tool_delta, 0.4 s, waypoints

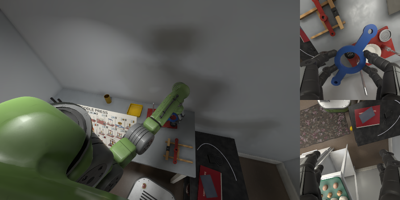R 575 617 -186, 0 100 0, 46 0 89, 126, tips 18 -74 147, 18 74 147, -18 74 147, -18 -74 147. L 155 675 415, 0 100 0, -79 0 61, 55, tips 19 36 146, 18 -36 146, -18 -35 146, -18 36 146. Base. Head 28 50. Camera 878, 0 77 64, 100 0 0

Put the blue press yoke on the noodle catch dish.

R500500500500500500500m500500500r500500500 L463585440500500548485t500472492i500540486m500539486r500461487 B500500500 E499500
